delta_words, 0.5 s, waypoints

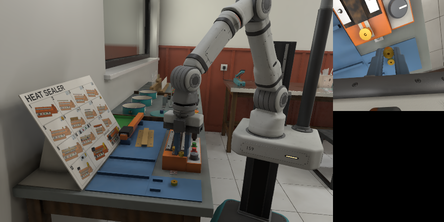R 58 315 672, 0 100 0, 93 0 -37, 19. Base. Camera 1201, 1 27 96, 100 -3 0

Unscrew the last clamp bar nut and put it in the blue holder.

R right 22 down 51 near 61 cw 46 close 19 B500500500
